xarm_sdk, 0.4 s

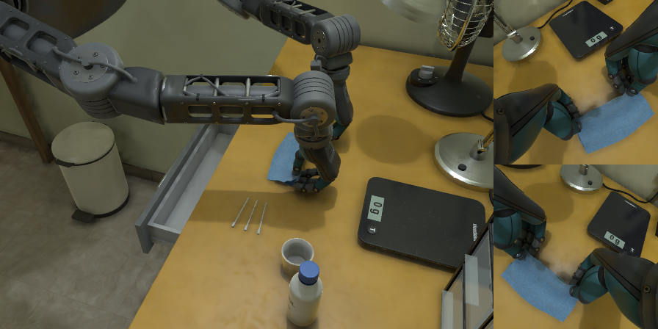R 669 -96 924, -54 2 -84, 83 22 -52, 0, tips 15 41 123, 21 54 125, 4 55 124, -13 51 122. L 648 27 925, -49 -19 -85, -86 -8 51, 0, tips 16 -41 122, 21 -56 124, 4 -57 124, -12 -54 122. Base. Camera 865 -679 1561, -34 62 -71, 88 48 0
right.set_servo_cartesian([669.1, -95.5, 923.6, -148.3, -7.8, 99.8])
right.set_gripper_position(0)
right.move_thumb(15.5, 41.0, 122.7)
right.move_index(21.0, 54.2, 124.5)
right.move_middle(4.4, 54.7, 124.2)
right.move_ring(-12.9, 51.4, 121.8)
left.set_servo_cartesian([648.4, 26.9, 924.9, 149.2, -7.0, -80.2])
left.set_gripper_position(0)
left.move_thumb(15.7, -41.4, 121.9)
left.move_index(21.3, -56.0, 123.9)
left.move_middle(4.2, -56.6, 124.0)
left.move_ring(-12.3, -53.7, 121.8)
base.move(0.0, 0.0, 0.0)

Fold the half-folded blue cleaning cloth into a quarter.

right.set_servo_cartesian([669.1, -96.0, 923.1, -148.5, -7.6, 99.8])
right.set_gripper_position(120)
right.move_thumb(15.5, 30.0, 123.7)
right.move_index(21.1, 65.4, 125.7)
right.move_middle(4.4, 66.7, 125.2)
right.move_ring(-12.8, 65.4, 122.8)
left.set_servo_cartesian([648.4, 26.5, 924.8, 149.4, -6.9, -80.3])
left.set_gripper_position(137)
left.move_thumb(14.7, -29.4, 123.9)
left.move_index(21.3, -65.9, 124.9)
left.move_middle(4.3, -66.6, 125.0)
left.move_ring(-12.3, -64.7, 121.8)
base.move(0.1, 0.0, 0.0)
